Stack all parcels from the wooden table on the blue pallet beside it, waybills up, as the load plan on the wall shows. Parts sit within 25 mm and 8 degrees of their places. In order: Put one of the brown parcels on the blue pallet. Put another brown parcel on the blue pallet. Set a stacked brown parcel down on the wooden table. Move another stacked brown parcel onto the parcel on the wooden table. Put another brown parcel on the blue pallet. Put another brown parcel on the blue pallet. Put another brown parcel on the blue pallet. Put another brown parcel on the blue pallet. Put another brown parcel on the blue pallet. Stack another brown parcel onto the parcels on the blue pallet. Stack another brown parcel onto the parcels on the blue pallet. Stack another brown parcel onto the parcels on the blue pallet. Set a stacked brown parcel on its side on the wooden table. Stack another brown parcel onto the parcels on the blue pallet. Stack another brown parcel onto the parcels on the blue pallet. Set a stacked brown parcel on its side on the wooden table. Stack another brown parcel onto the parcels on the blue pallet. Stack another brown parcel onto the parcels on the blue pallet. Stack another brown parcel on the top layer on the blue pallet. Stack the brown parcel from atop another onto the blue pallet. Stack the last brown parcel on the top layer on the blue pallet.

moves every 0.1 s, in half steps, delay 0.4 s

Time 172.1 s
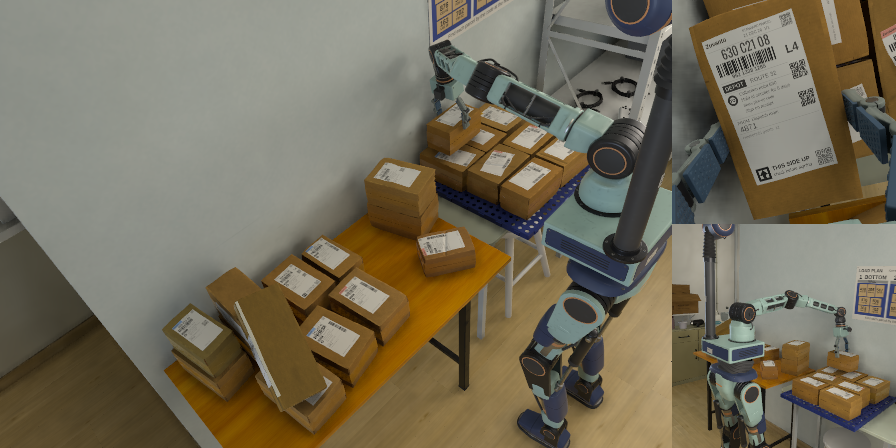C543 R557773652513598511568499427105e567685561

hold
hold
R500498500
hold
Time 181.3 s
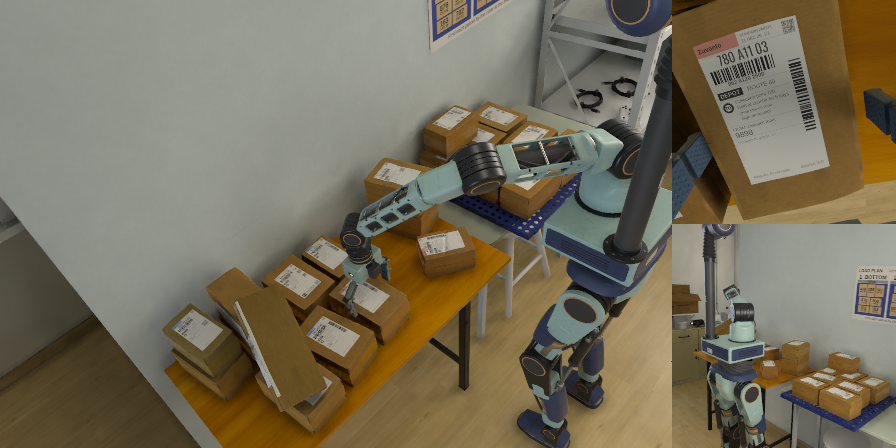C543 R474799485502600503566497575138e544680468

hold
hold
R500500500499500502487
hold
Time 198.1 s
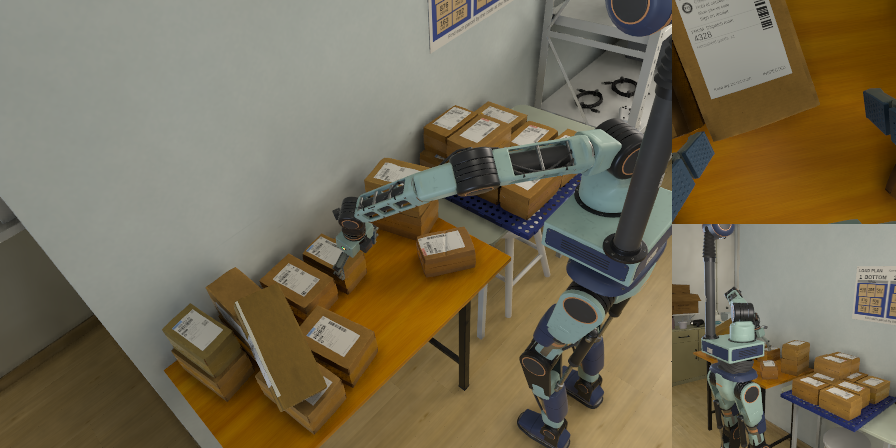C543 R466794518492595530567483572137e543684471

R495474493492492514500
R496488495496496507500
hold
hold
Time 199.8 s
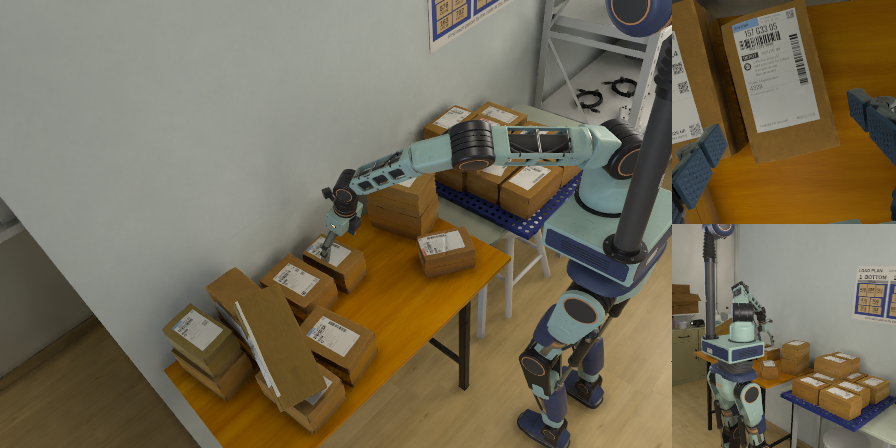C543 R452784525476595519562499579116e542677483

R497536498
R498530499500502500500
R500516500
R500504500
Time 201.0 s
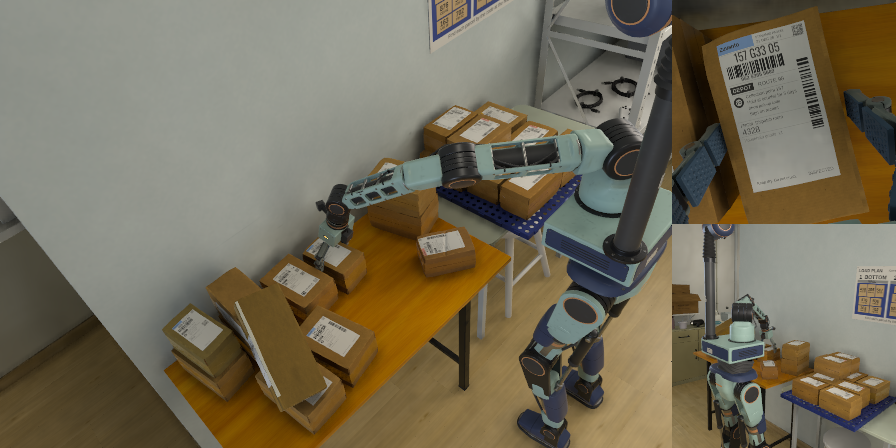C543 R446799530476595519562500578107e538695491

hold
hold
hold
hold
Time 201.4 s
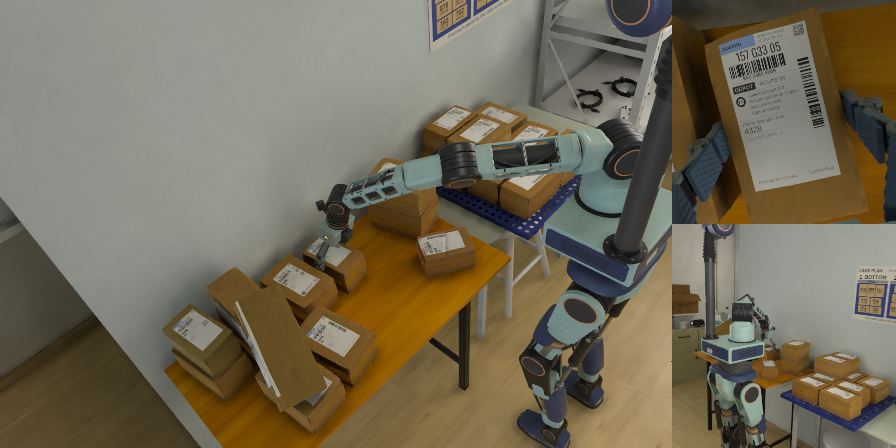C543 R446799530476595519562500578103e538694491

R500484500
R500464500
R498432499
R500410500e511440485
R500396500e512438484
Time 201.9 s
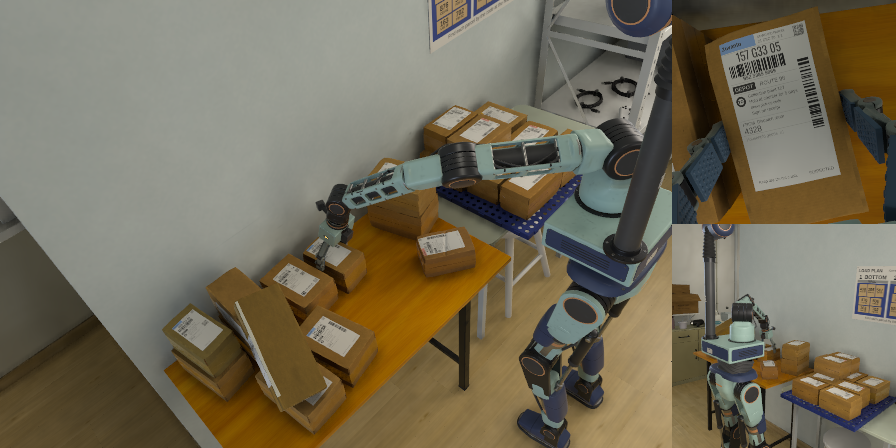C543 R446799530476595519562500578102e538694491

R501390498
R502392501
R504390505
R512390511500504500500
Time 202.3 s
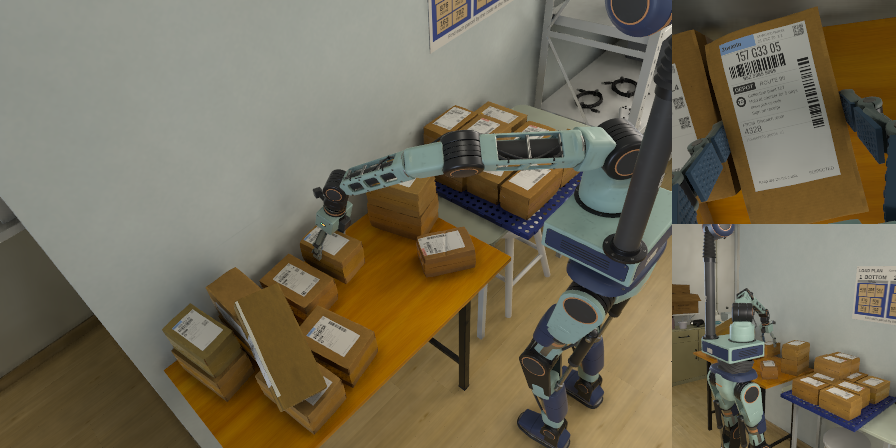C543 R446784530476595519562500578102e539685489

R523398520500510500500
R539412536500516500500
R554424551500522500500
R567446564500526500500e526452494
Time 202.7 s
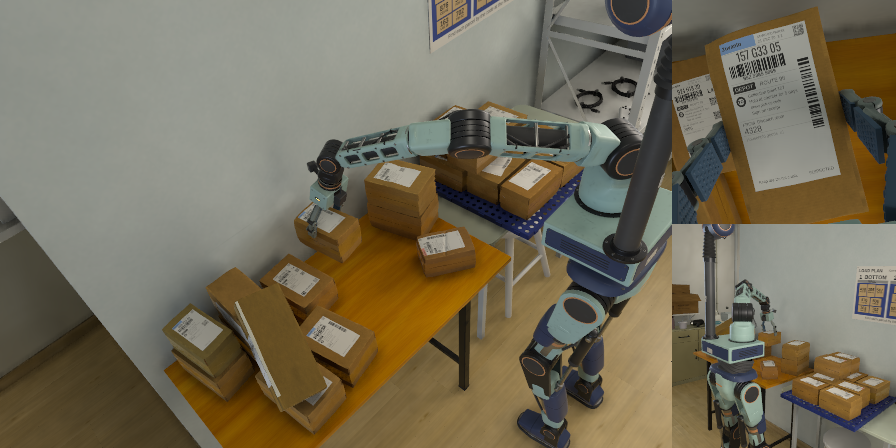C543 R447760530476595519562500578102e543671488

R574470568501528498500
R578486573501532498500
R579492575501532498500
R577496574500532500500
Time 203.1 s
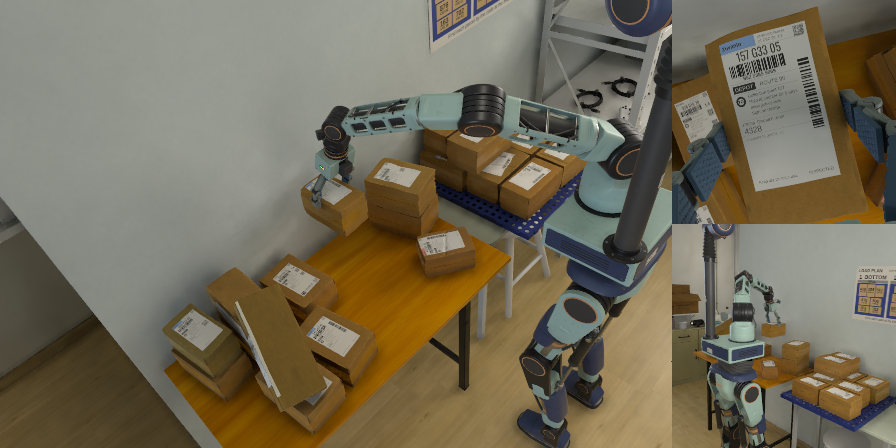C543 R456742539478595522573501569102e549657488

R577498574500532500500
R579496575501532498500
R580496578501532498500e503492515
R578496577498532499500e501496519
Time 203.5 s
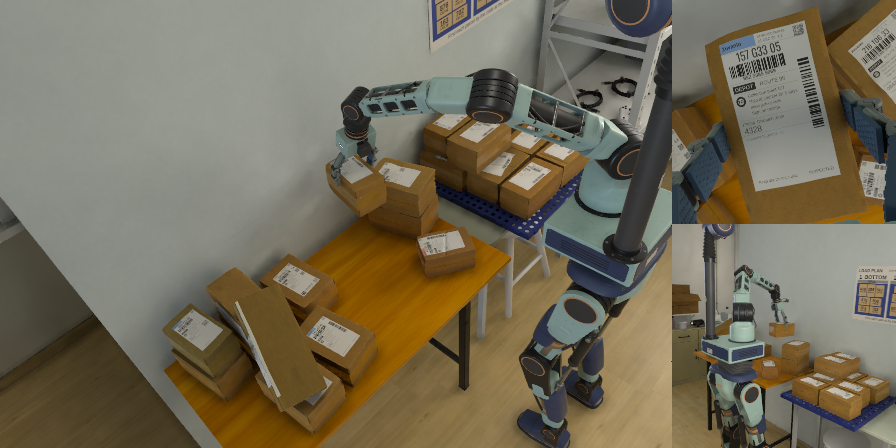C543 R474739555484595527586500550102e554650488

R576498576500530500500
R577496579501532498500
R576496576501532498500
R573496574500532500500
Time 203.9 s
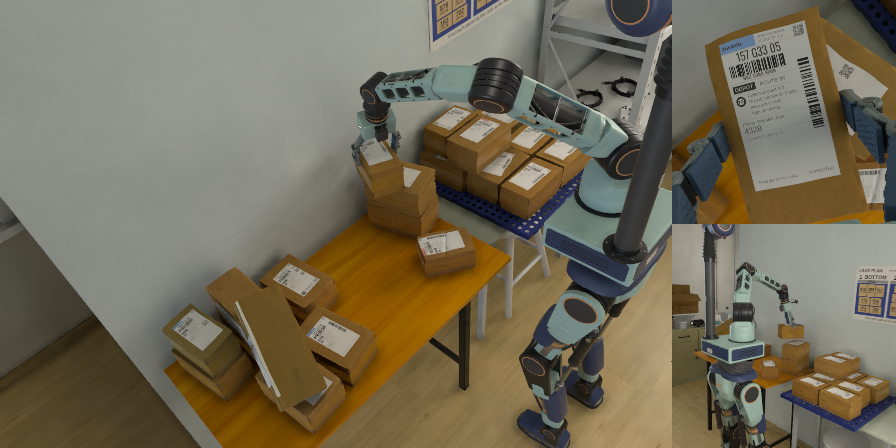C543 R491739572491595530596501528102e556646491

R575496578500532500500
R574496577500530500500
R574496577501530498500e494516543
R573494578503530499500e493520544
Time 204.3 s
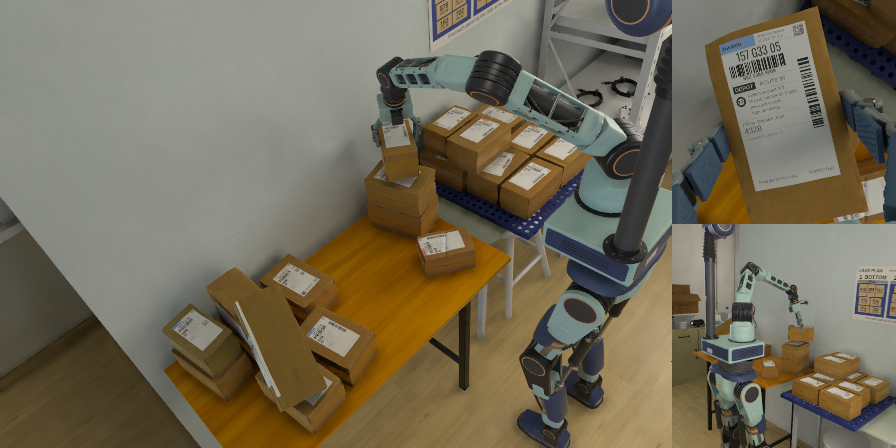C543 R508739589499595531600500503102e556645498

R573496578502530501500
R573496578502532501500
R573496578500532500500
R572496580501530498500
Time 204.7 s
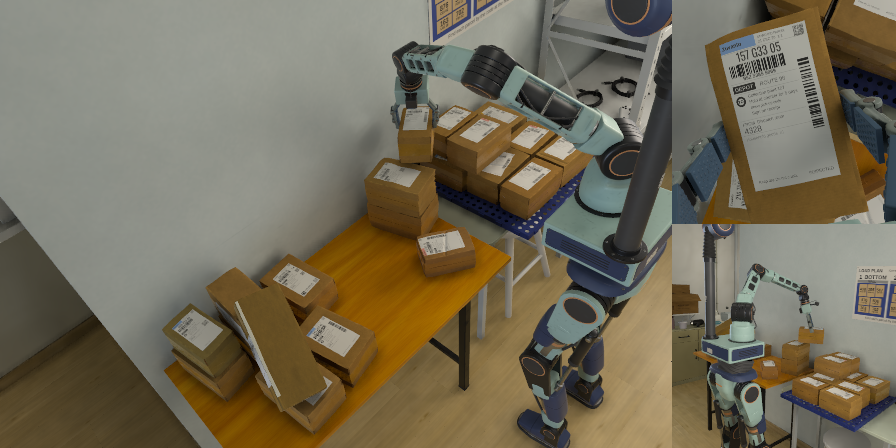C543 R526738609507595530597500477102e555649510

R572496580503530499500
R570498579502530501500
R570500579502530501500e515540578
R568506578502530501500
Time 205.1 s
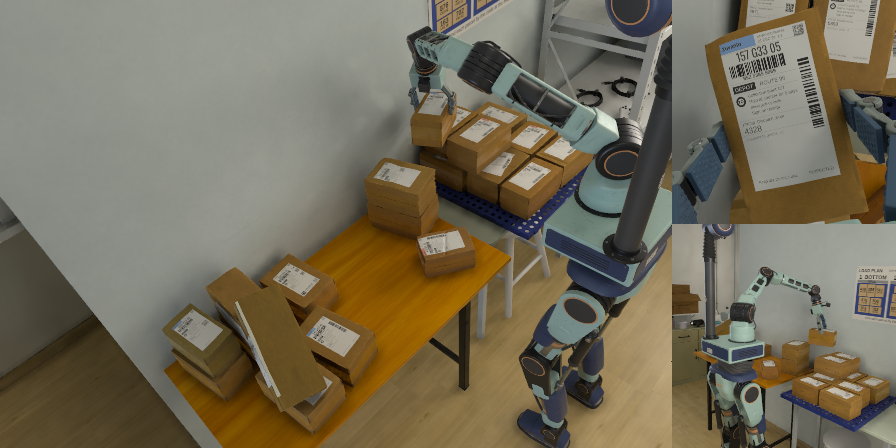C543 R540738624513595527590500456102e556652521

R560514569502526501500
R544522548502518501500
R525526526502510501500
R508516509
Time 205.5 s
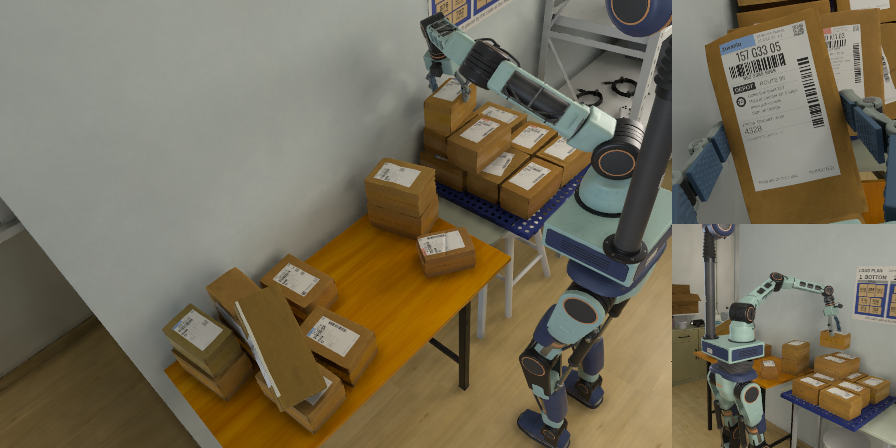C543 R556738642520595524577500436102e560659538

R499502502501500498500
hold
hold
hold
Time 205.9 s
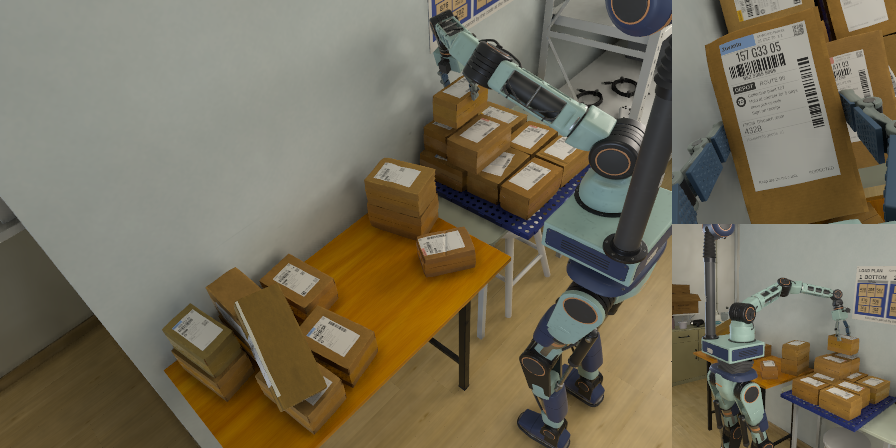C543 R564743651522595521569501427102e564666550

R501496498 B500497500
B500492500
B500486500
B500480500
B500475500
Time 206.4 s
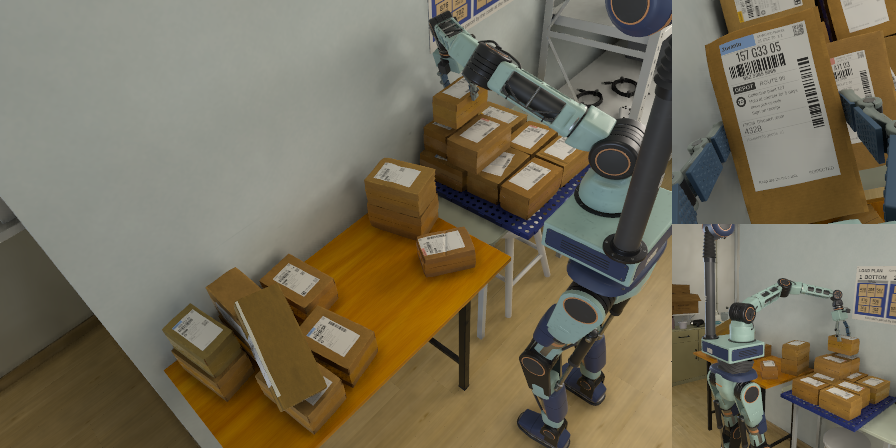C543 R564743651523595522569500427102e564667550

R500498500499500502500 B500471500
B500469500
B501467500
B501465501
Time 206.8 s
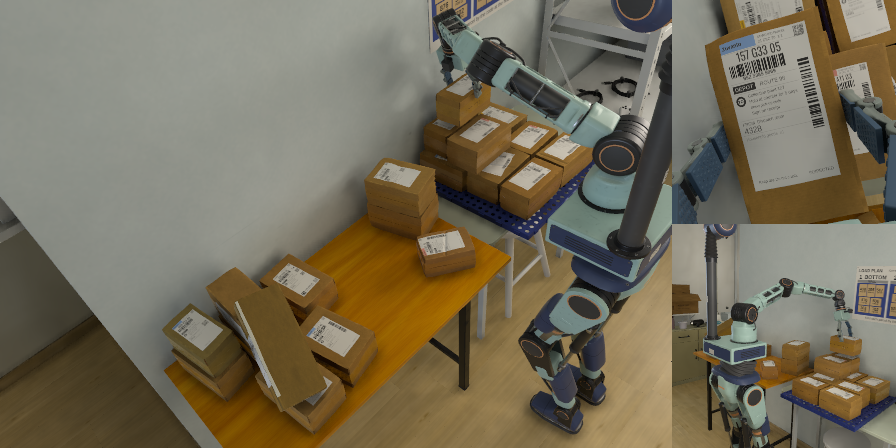C543 R568743655523595522569500427102e568667554

B500465501
B500466500
B500468500
B500471500
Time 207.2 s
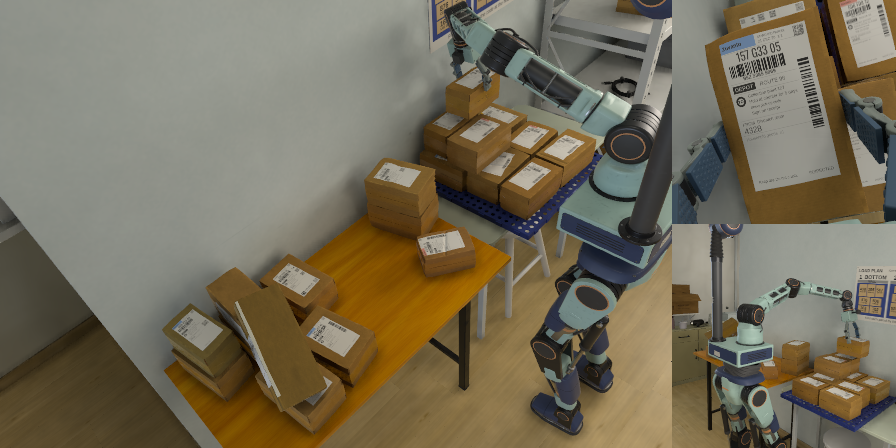C543 R578743664522595521569500427102e578667563

B500475500
B500479500
B500483500
B500489500
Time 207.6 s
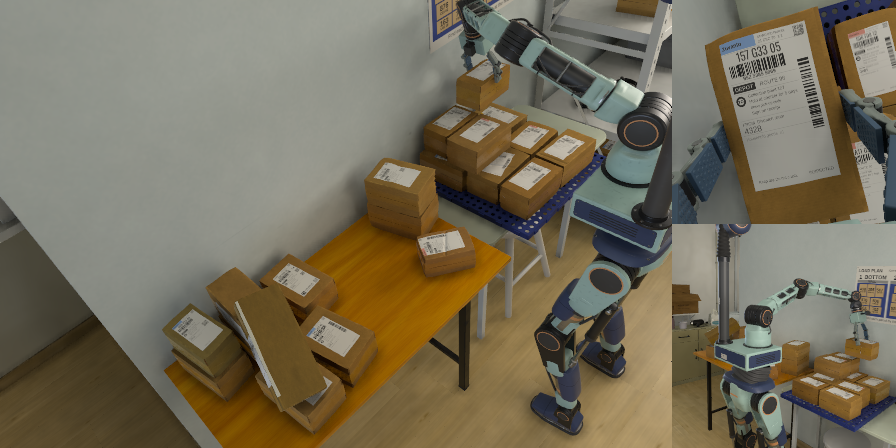C543 R589743675522595521569500428102e589667574

hold
hold
hold
hold
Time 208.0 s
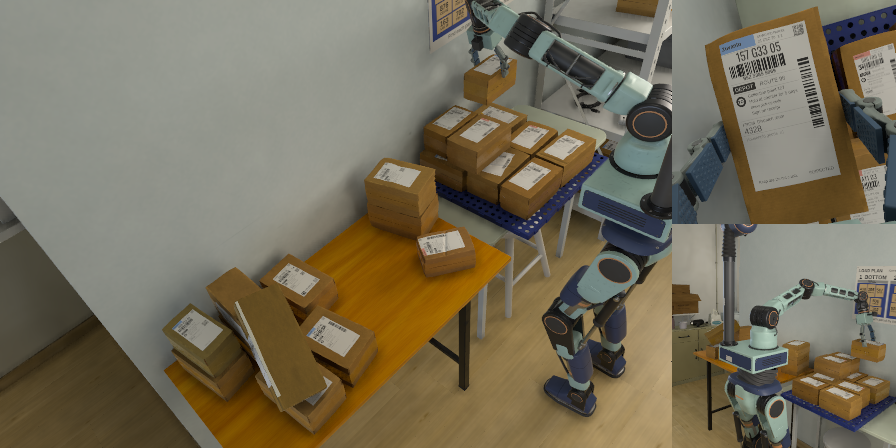C543 R596743681522595521569500428102e596667580

hold
R493510512
R485526522
R487546518
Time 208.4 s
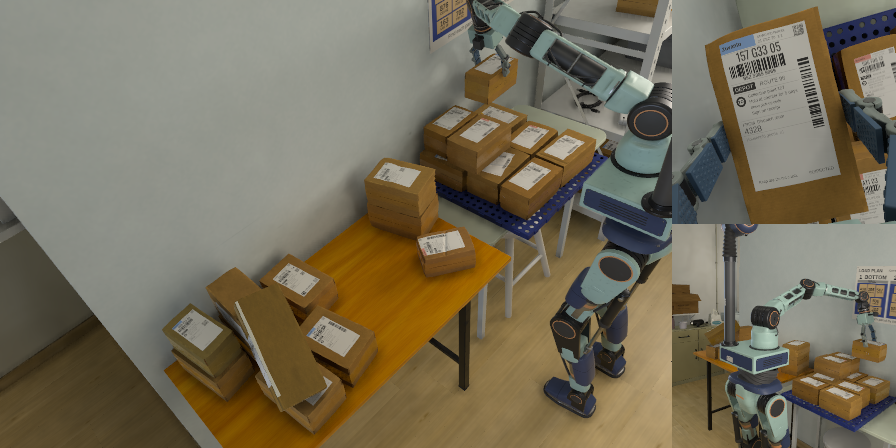C543 R596743682522595521569500428102e597667581

R492558509
R493566505
R492570502
R490574501
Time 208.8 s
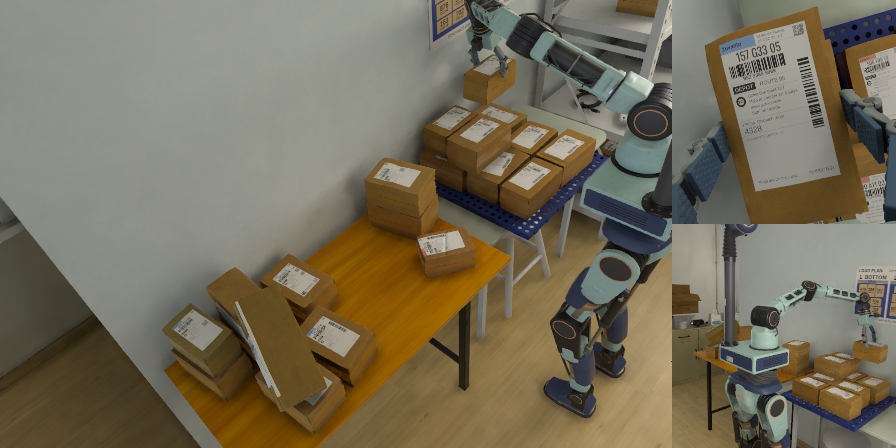C543 R595746684522595521569500427102e598670584

R489570503
R492556502500500500500
R495542501
R498530499
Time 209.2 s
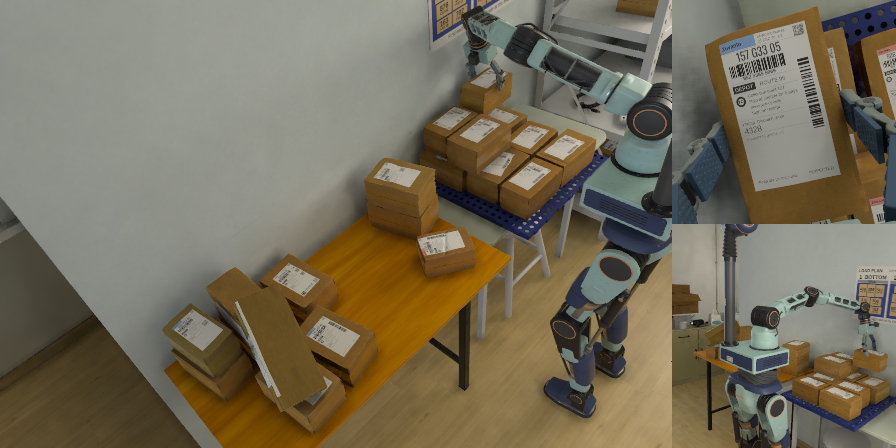C543 R593761686522595521569500427102e597678587

R498520499
R498510499
R500502500
hold
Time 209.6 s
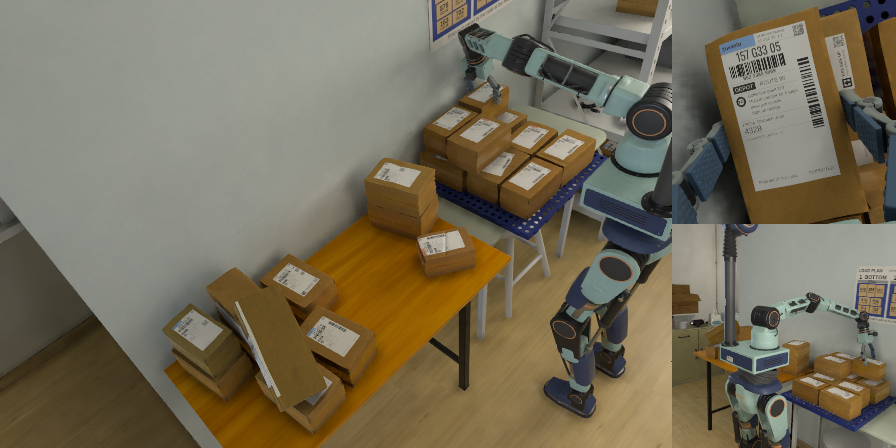C543 R591774686523595521569500427102e597686589

hold
R500498500
hold
hold
hold
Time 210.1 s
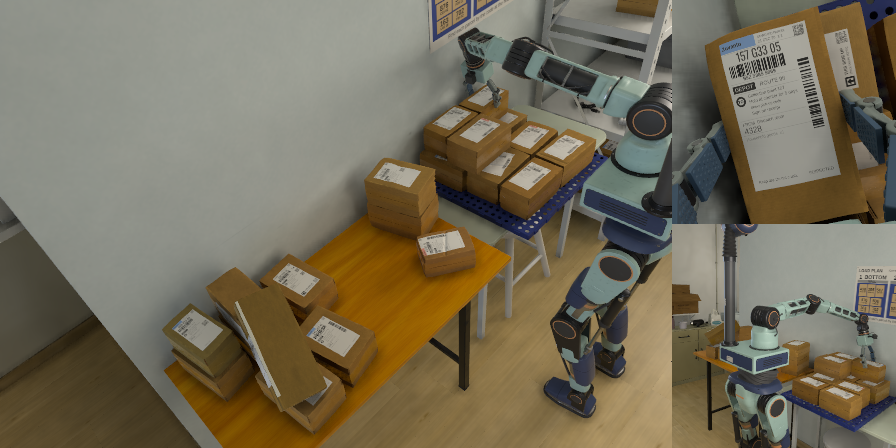C543 R591777686522595521569500427102e597688589

R500498500
hold
hold
hold
R500500500500500500510
R500500500500500500506
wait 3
R500498500502500504500
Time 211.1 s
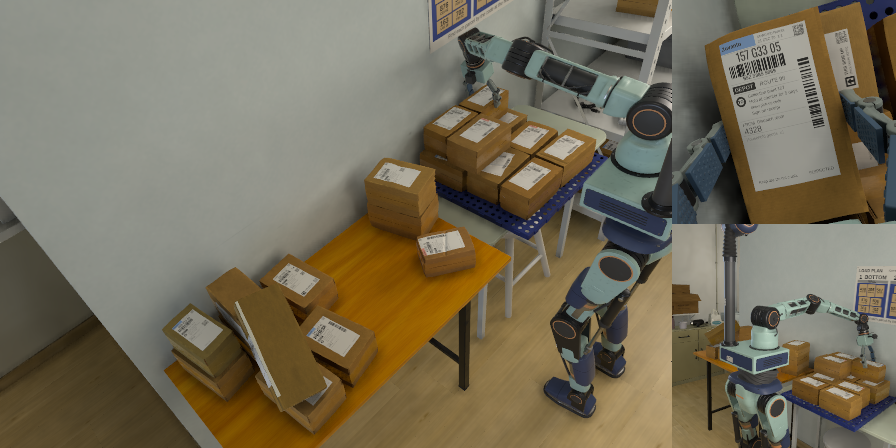C543 R591777686522595521569500427106e597688589

R501496498506500506500
R499492497508500507500
R501492498508500507500
R503490499508500507500
R501490498508500507500
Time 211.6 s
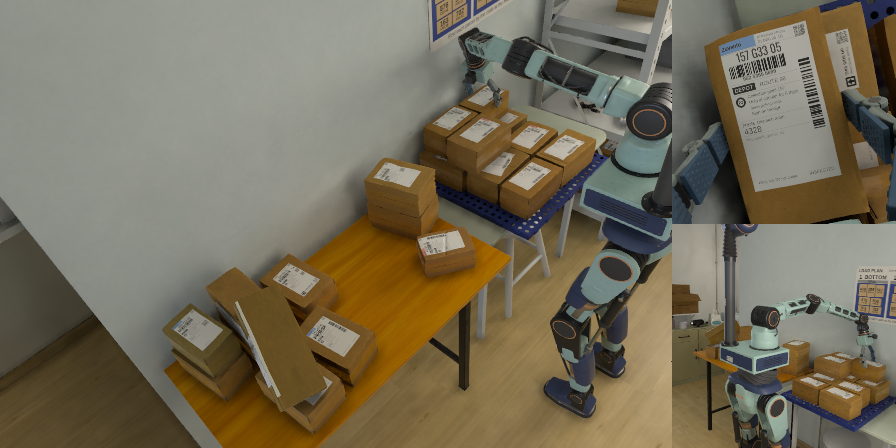C543 R591777686521595522569501427109e597687589

R501490498508500507500
R501492498508500507500
R501492498508500507500
R500490500508500507500
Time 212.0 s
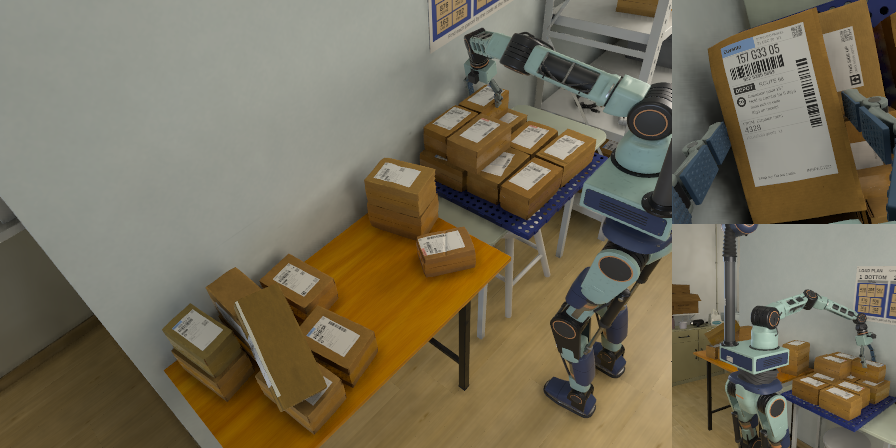C543 R591775686516595527569509428109e594681585

R500490500508500507500
R500490500506500506500
R494494506504500505500
R489496512
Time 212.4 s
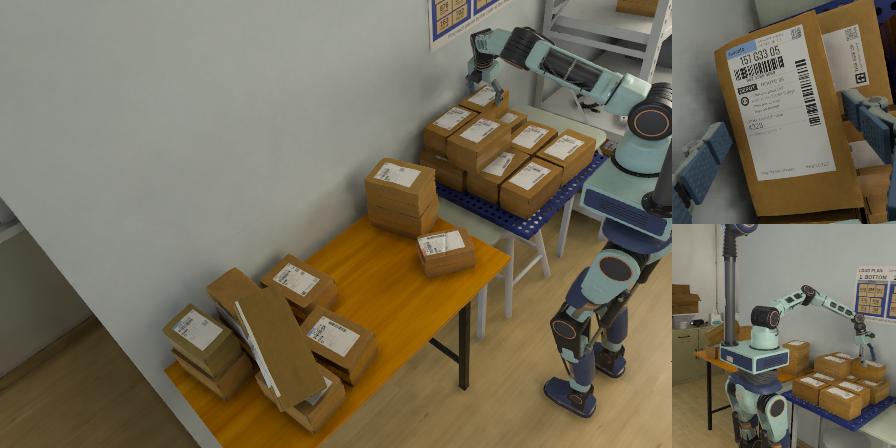C543 R592773686511594533568517429109e593675581

R491500511
hold
hold
hold
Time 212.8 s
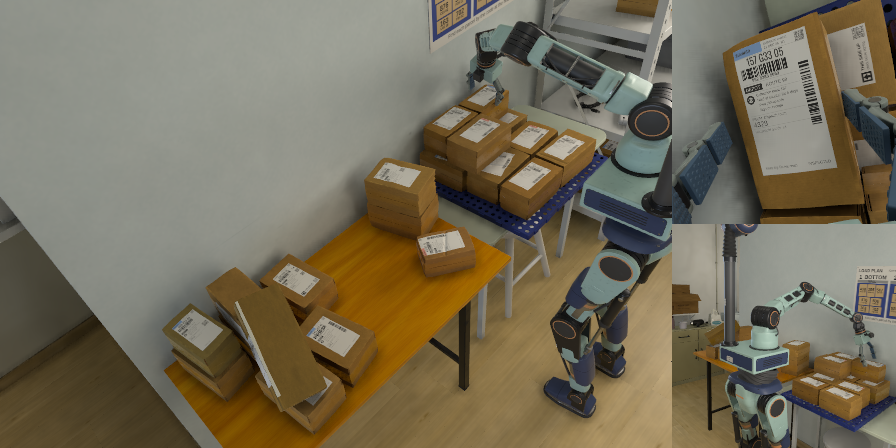C543 R591771686507592538567524430109e593671580

R501484498
R502466492
R497456473500496500500
R494460458501494498500
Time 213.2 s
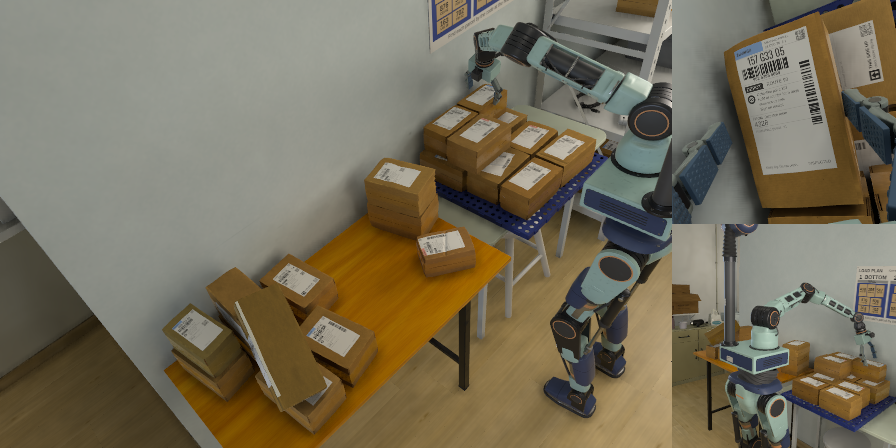C543 R590771687507592538567524430109e594672580

R495476469501496498500e502462476
Re516472500
R502500501e523478513
R499500497498500499529e524476514
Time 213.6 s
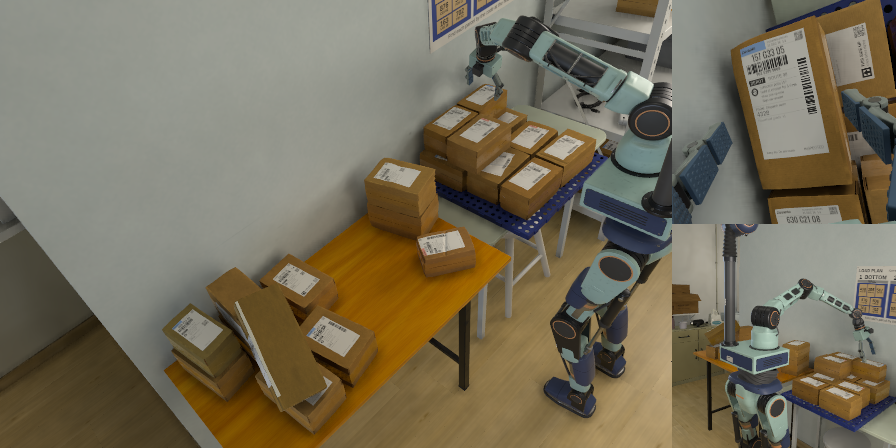C543 R590764684506592538568524431109e594667577

R493496464499492497500e519458488
R483492421501484498500e508440449
R477490395501482498500e500438428
R478490390500480496500e500444424
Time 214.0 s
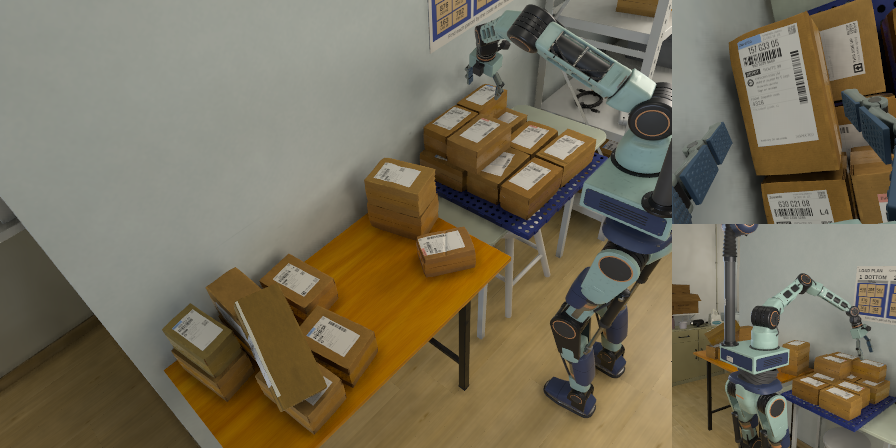C543 R590762681506592538569524432109e596660575

R480492394500480493500e503450426
R480492394499480495500e507454428
R477490395499480495500e509460429
R478490393499480495500e511464425
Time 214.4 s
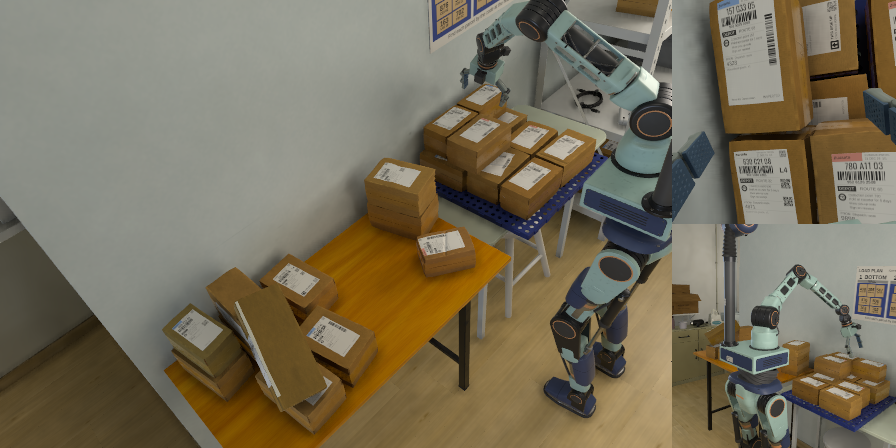C543 R586760663503592540577523441138e598648566

R480492394499480495500e513468425
R479492396499480495500e514472427
R478492393500480496500e516474424
R478492393500480496500e518478425
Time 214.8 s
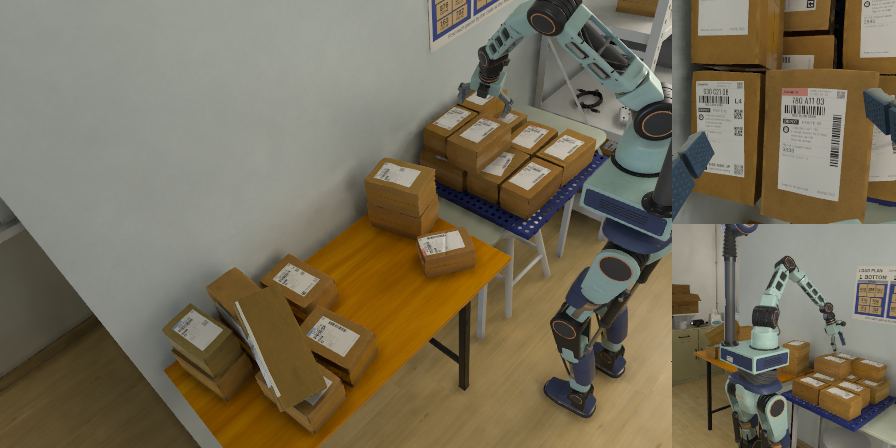C543 R581758640500591540587520454138e600637550

R479492396499480495500e522482425
R478492397500480493500e524486426
R477492395501478494500e528488426
R477490392500478496500e531488426
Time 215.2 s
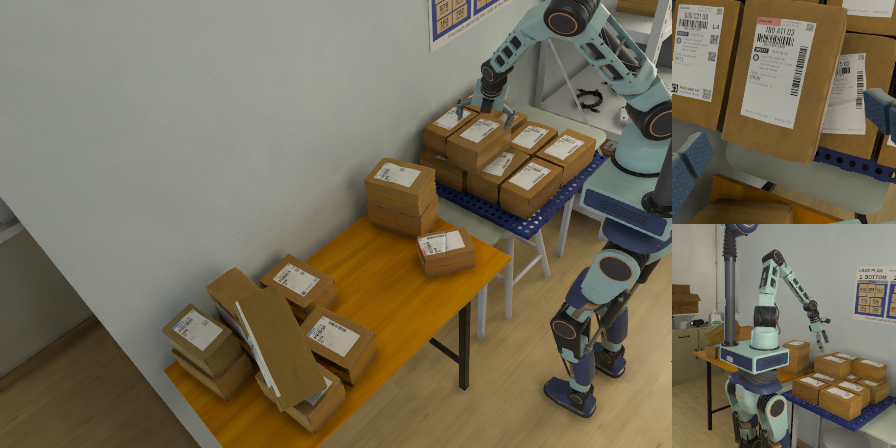C543 R576756616496591541593518469137e604630533

R480490394499480495500
R479492396499480495500
R477494395500480496500
R479492396500478496500
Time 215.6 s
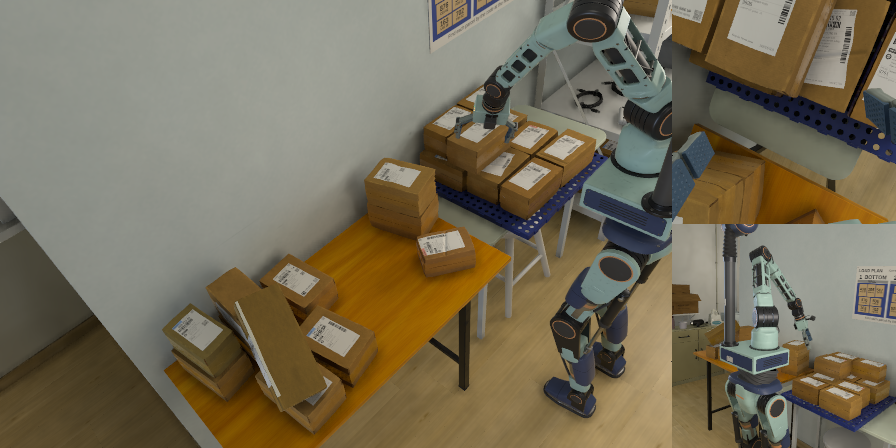C543 R571753590492591540598514487138e612626512

R478492393500478496500
R478492393500480496500
R477492392500478496500
R478490393499478495500
